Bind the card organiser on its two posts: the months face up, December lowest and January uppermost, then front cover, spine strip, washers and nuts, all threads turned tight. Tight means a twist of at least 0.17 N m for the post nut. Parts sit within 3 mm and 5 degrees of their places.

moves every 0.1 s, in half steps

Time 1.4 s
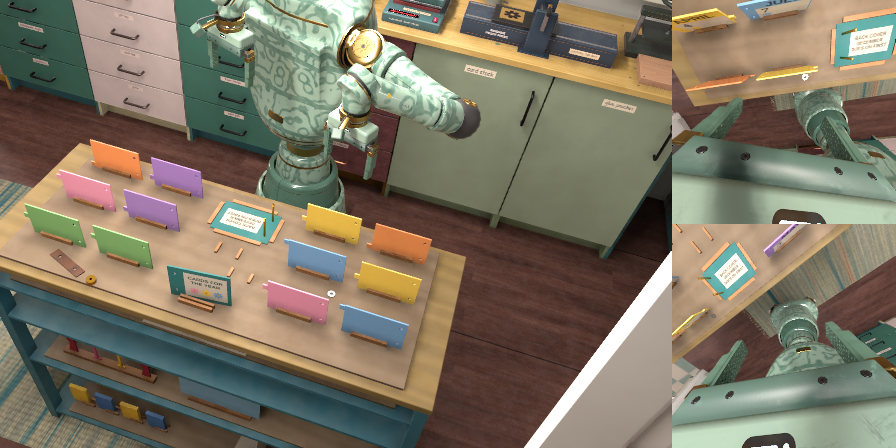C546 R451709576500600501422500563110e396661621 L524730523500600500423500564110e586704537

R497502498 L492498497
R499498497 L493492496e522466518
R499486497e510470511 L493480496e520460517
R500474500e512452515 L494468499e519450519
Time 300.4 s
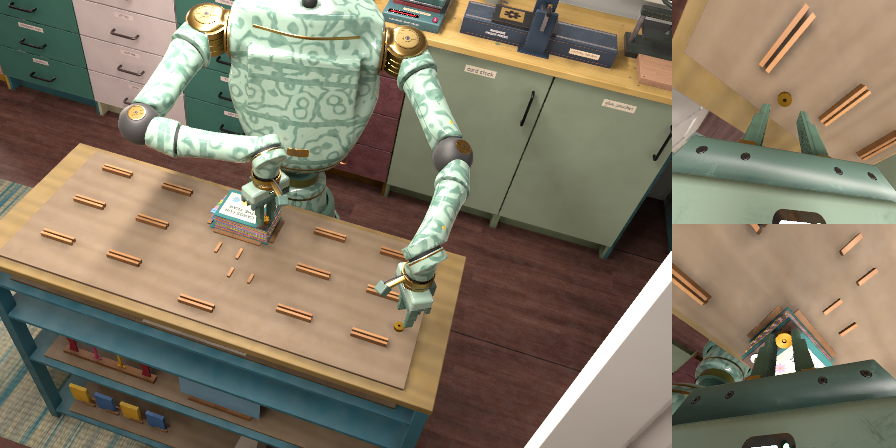C546 R477771514500600501427501432021e406712524 L560777449500600500479500598038e584715518

hold
hold
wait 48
L497510501
L494520499
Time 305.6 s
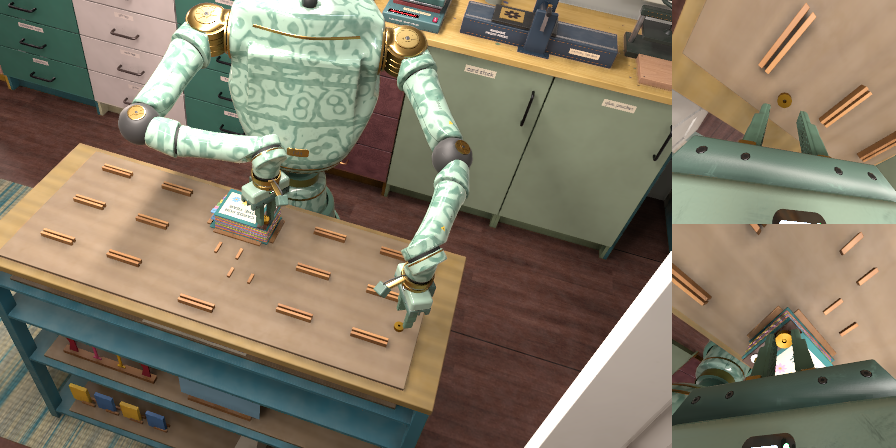C546 R477771514500600501427501432021e406712524 L560778449500600500479500598038e583715518

L491532499
L491540499498502499500
L494538499
L497528501
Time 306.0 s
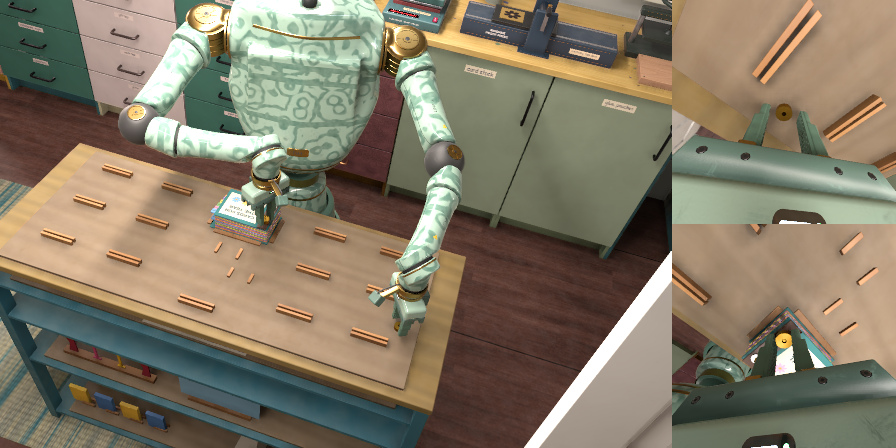C546 R477771514500600501427501432021e406712524 L558785449500600500480500598038e580718518

L497518501
L500512500
hold
hold
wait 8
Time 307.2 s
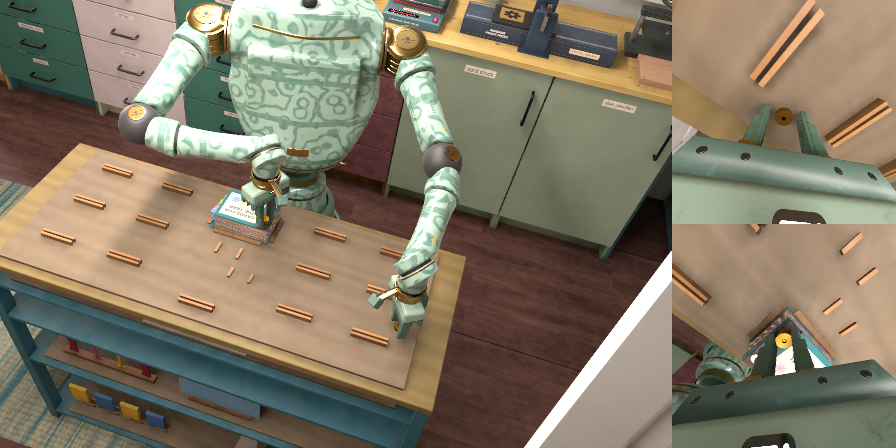C546 R477771514500600501427501432021e406712524 L558787449500600500480500598038e578719518

hold
hold
R500502500498502499516 L500502500500500500478
hold
hold
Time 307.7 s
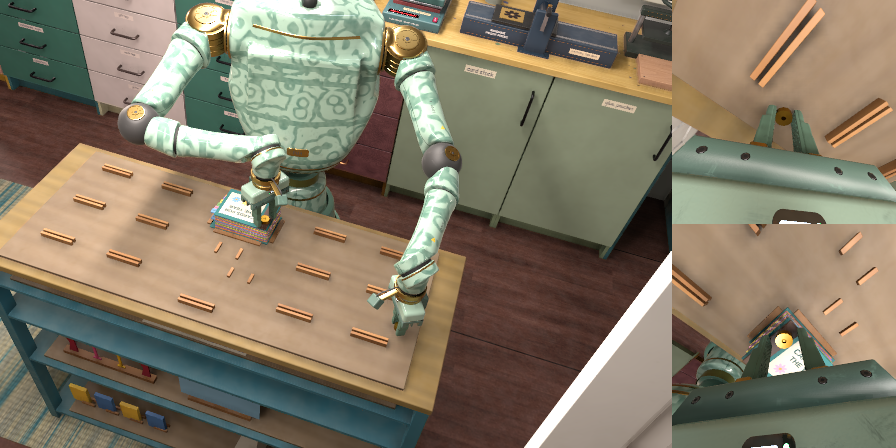C546 R477771514500600501426501432037e406712524 L558787449500600500480500598023e578719518

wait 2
R499500502
R499496502
R497484498
R493470493
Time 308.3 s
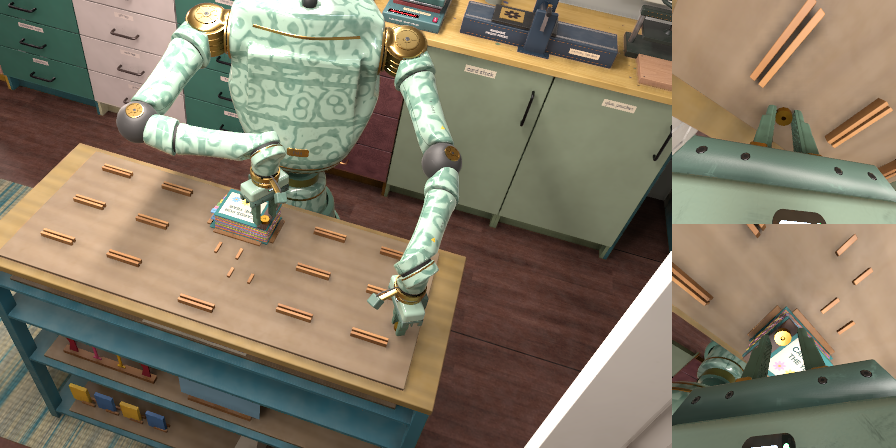C546 R476768513501600501426501432037e405711524 L558787449500600500480500598023e578719518

R475466480 L500492500
R452468463 L499480502
R427476443 L496464507
R407482426499500502500e447488528 L490454513
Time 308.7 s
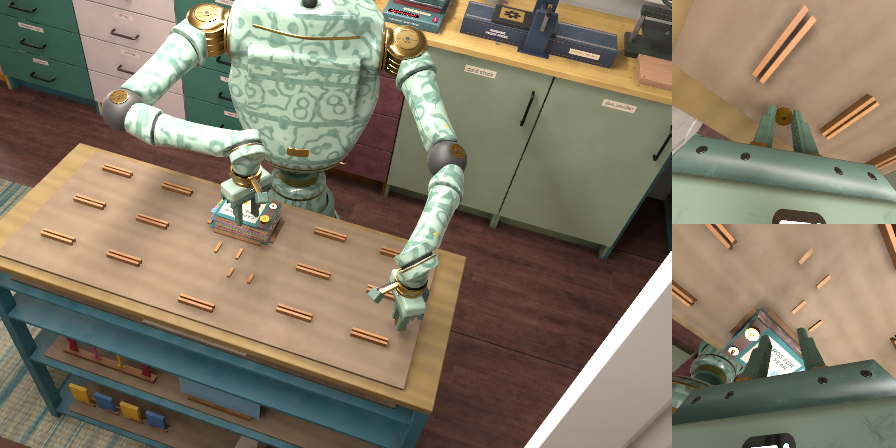C546 R464762503501600500426501432037e398706526 L557781450500600499480501598023e581717518

R398486418 L475460525
R393486414 L460472538
R405488422 L443484554
R417490432499500502500 L429488569
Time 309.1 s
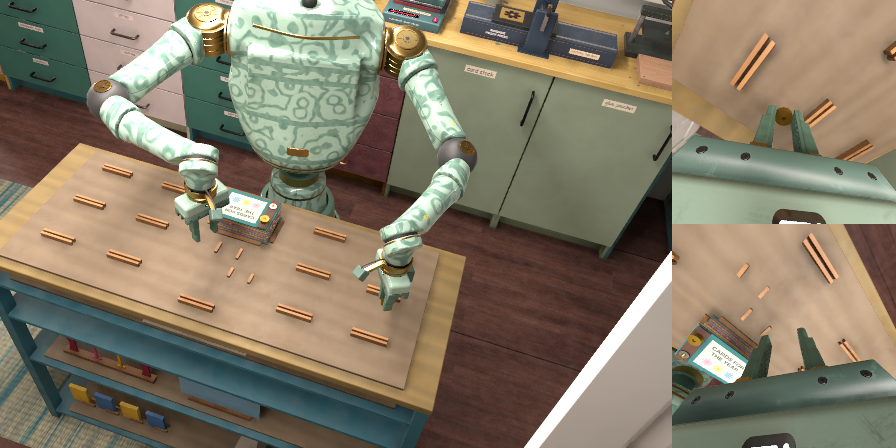C546 R443759485500600501426501432037e388704532 L547775459500600499480501598023e587717520

R440492453 L416488582
R465496473 L405486592
R484500488 L395484600
L388482604
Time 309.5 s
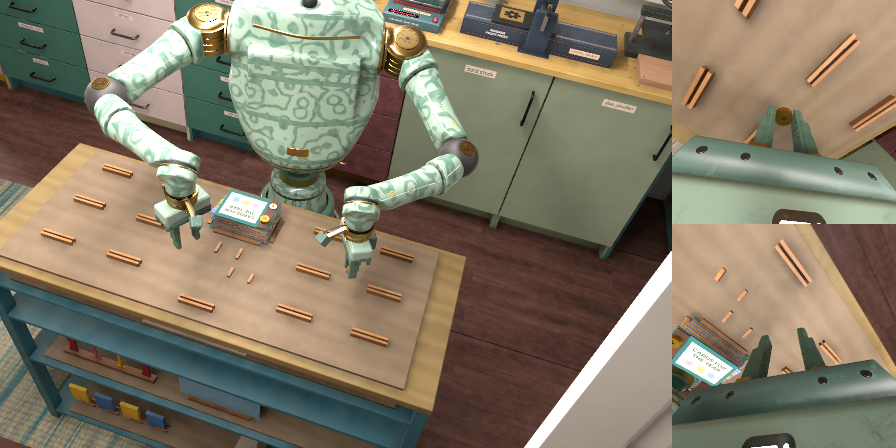C546 R436757480500600500426500432037e387703533 L526771480500600499480501598023e588717521

L385482609504500500500
R500502500 L383482611
L387482606
L389484605
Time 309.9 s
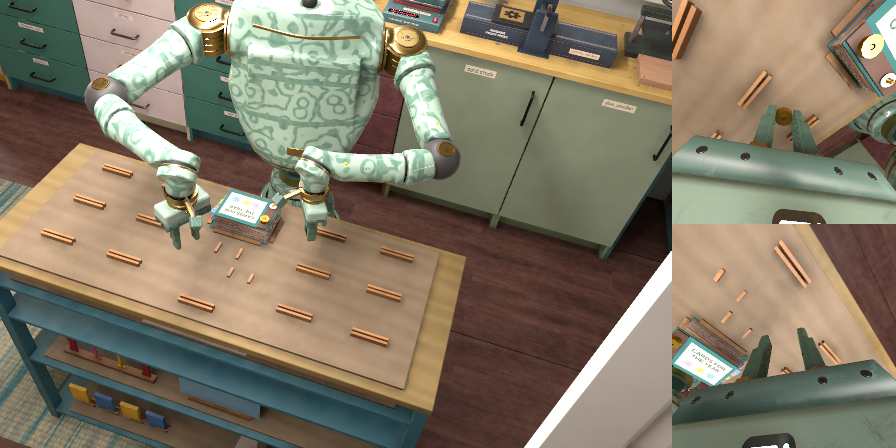C546 R436757480500600500426500432037e387703533 L501767503500600500480500598023e576714515

L396484598
L404486589
L419490577
L434496565
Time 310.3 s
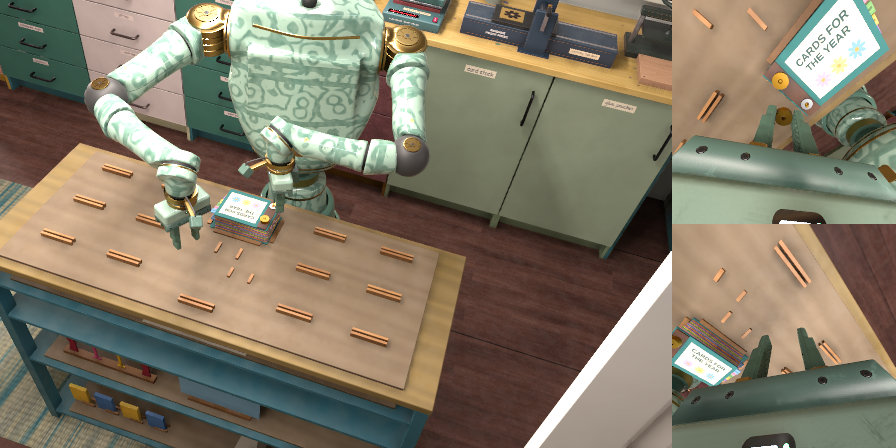C546 R436757480500600500426500432037e387703533 L482764521500600500480500598023e557711512

L449506548e442502502
L464512534500498500500e459510505
L481512519
L493510507
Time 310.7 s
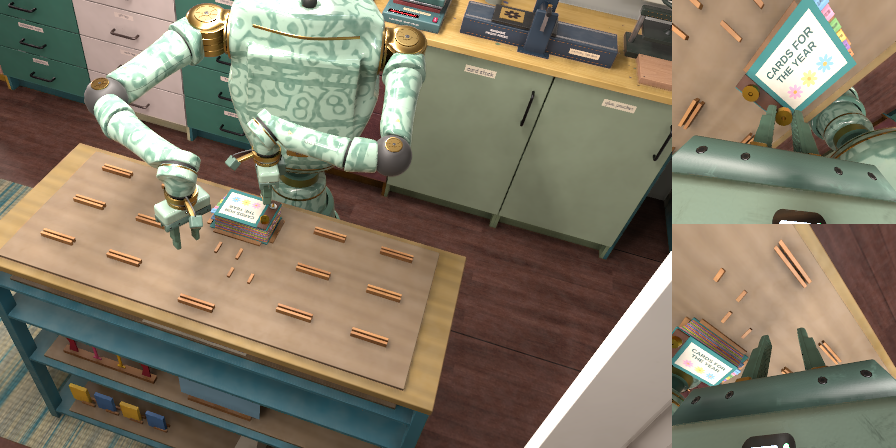C546 R436757480500600500426500432037e387703533 L476765527500600500479500598023e547712512

hold
hold
hold
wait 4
L504504500
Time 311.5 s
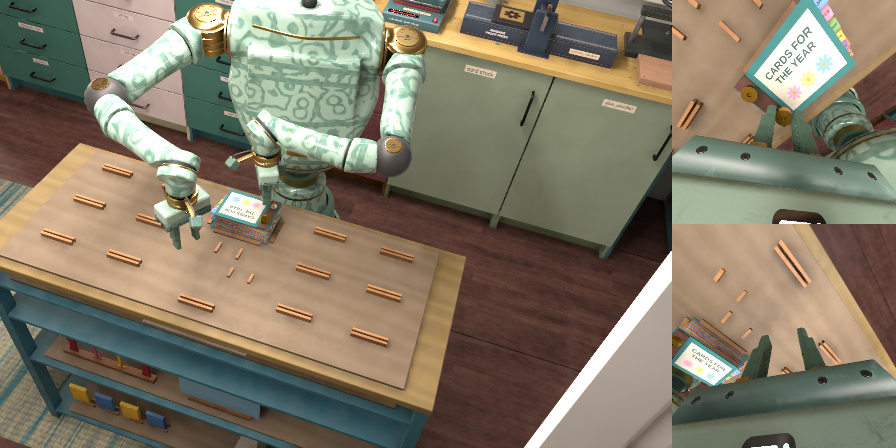C546 R436757480500600500426500432037e387703533 L476766528500600500479500598023e547713513

L509508501
L515510502
L520512503
L517512503
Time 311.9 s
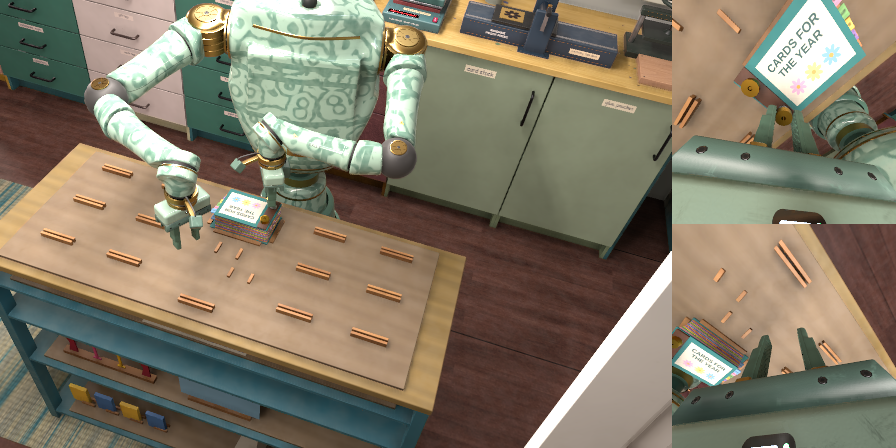C546 R436757480500600500426500432037e387703533 L479768528500600500479500598023e550714513

L511510502
L506512501
L502514501
L500514500
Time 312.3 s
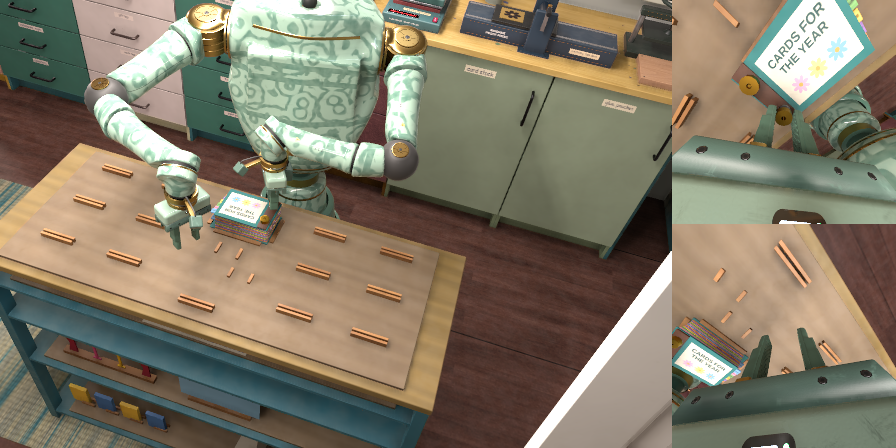C546 R436757480500600500426500432037e387703533 L480770528500600500479500598023e552716513

L500514500
hold
L501506503
hold
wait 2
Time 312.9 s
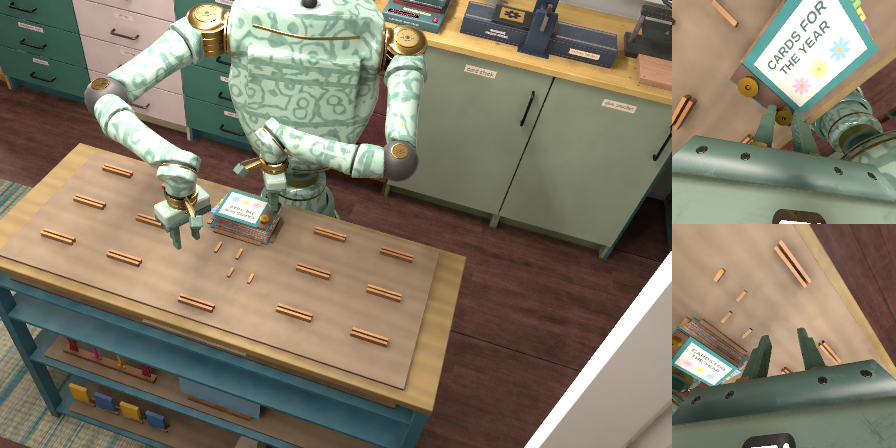C546 R436757480500600500426500432037e387703533 L480771528500600500479500598023e552716513

L500506500500512500500
L502504501500532500500
L502504501500558500500
L502504501500584500500
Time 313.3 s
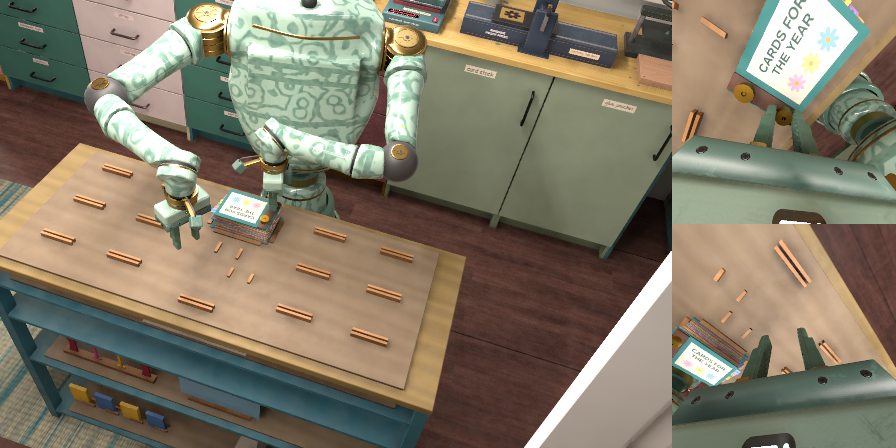C546 R436757480500600500426500432037e387703533 L480771528500600500503500600023e552717514

L500506500500598500500
L500504500502600501500
L500504500502604501500
R500502500 L501504498500602500500
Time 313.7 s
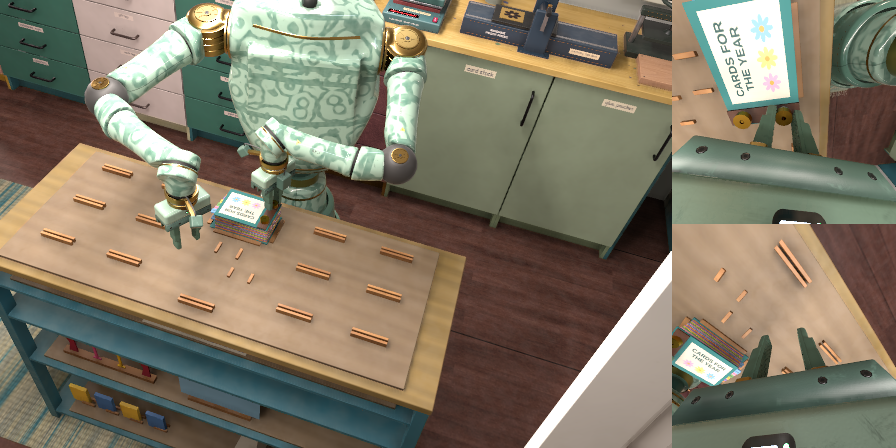C546 R436757480500600500426500432037e387703533 L480771528500600500564500577023e552721515

L501504498500602500500
L499504497502602501500
L499504497502602501500
L498506499499604502500
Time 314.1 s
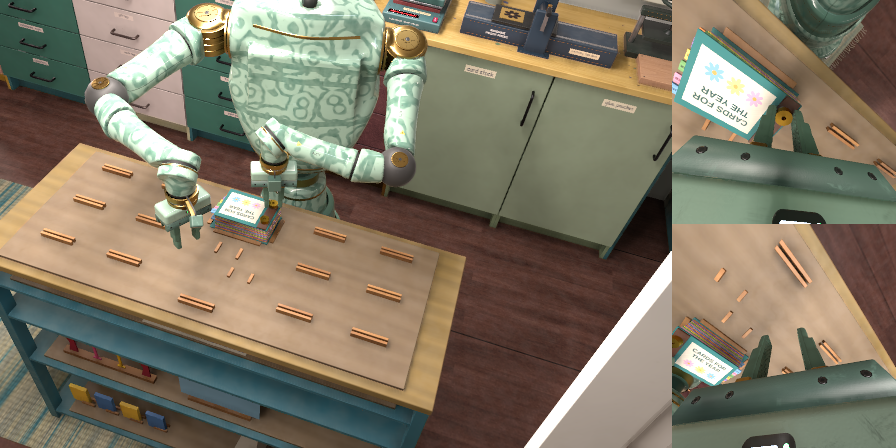C546 R436757480500600500426500432037e387703533 L480771528500600501599500511023e552724517

L498506499499604502500
L497504498502602501500
L497504498502602501500
L497504498501604503500
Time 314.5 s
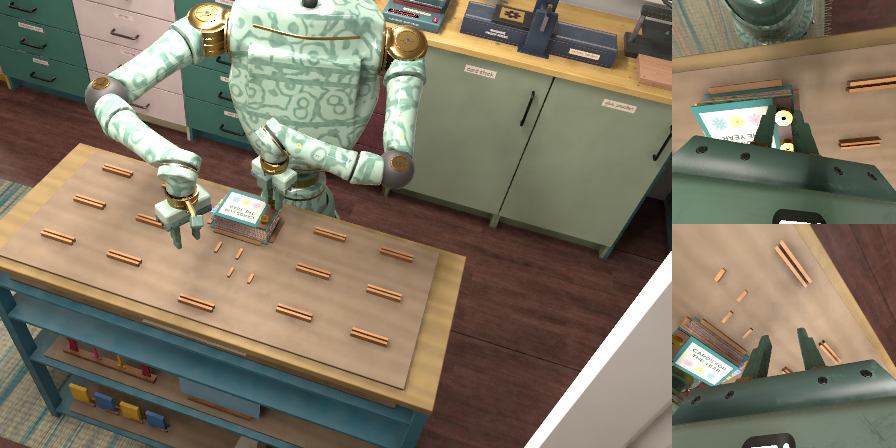C546 R436757480500600500426500432037e387703533 L481771528501600500573500431023e552728518

L496504500501604503500
L496502500501602503500
L497502501501602503500
L497504501502604501500
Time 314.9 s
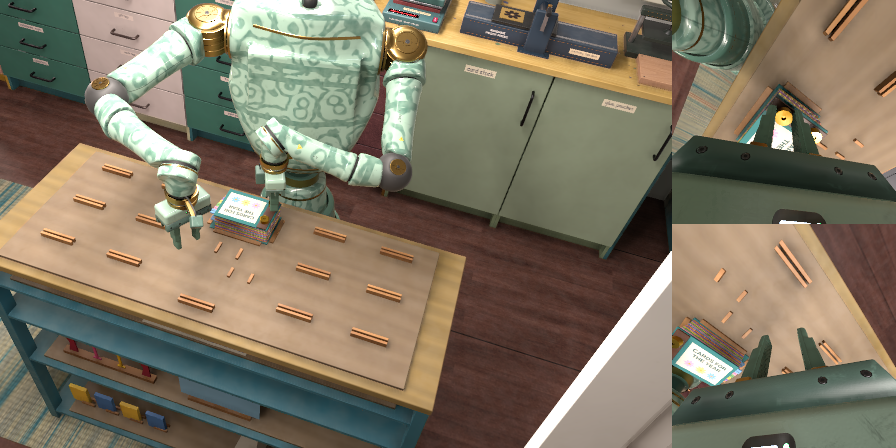C546 R436757480500600500426500432037e387703533 L481771528500600500503500400023e552732521

L497504501502592501500
L496504502502570501500
L496502502502544501500
L496502502502522501500
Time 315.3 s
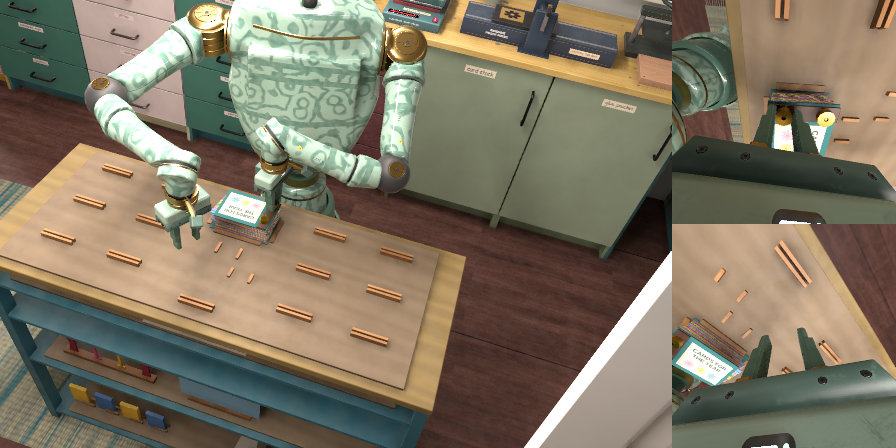C546 R436757480500600500426500432037e387703533 L481771528500600499452499412023e551734523

hold
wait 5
L500502500500500500500
hold
hold
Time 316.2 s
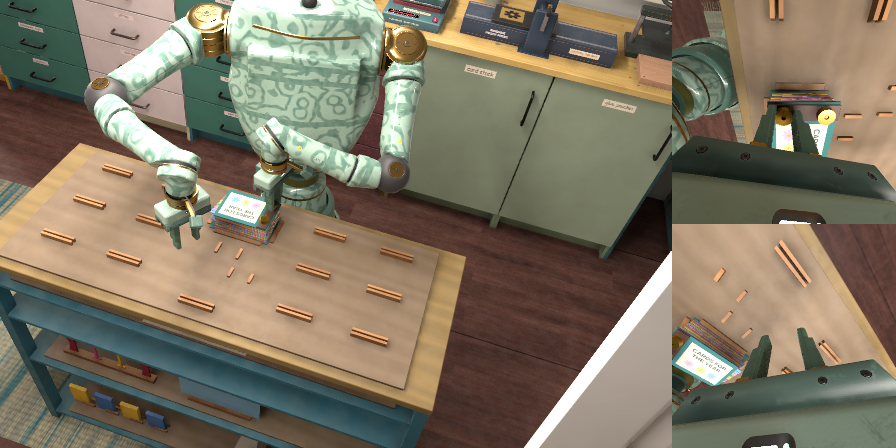C546 R436757480500600500426500432037e387703533 L480771528500600499449499414023e551735523

hold
L499502502500500500514
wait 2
L500502500
hold
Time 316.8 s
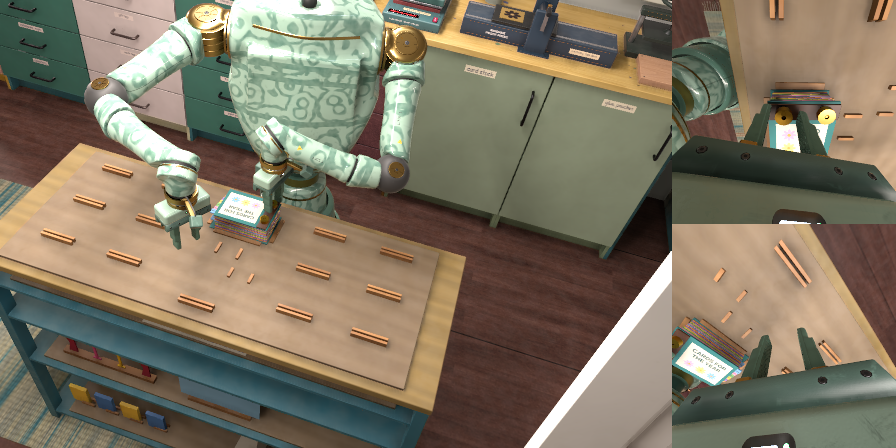C546 R436757480500600500426500432037e387703533 L480771528500600499449499414037e551735523

L499502502502486501500
L499502502502462501500
L499502502500434500500
L499502502500410500500e502476485
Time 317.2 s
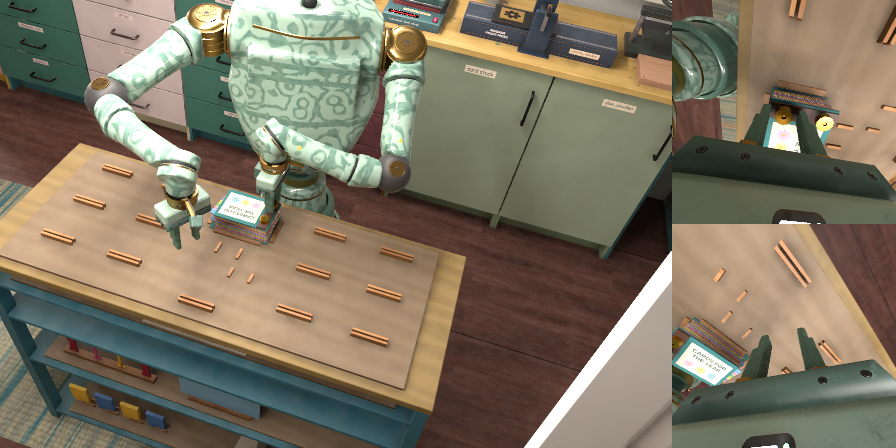C546 R436757480500600500426500432037e387703533 L480771528500600500468500405037e551732521

L502502501500398500500
L500502500500392500500e503472483
L500502500500392500500
L500502500500392500500e501472484
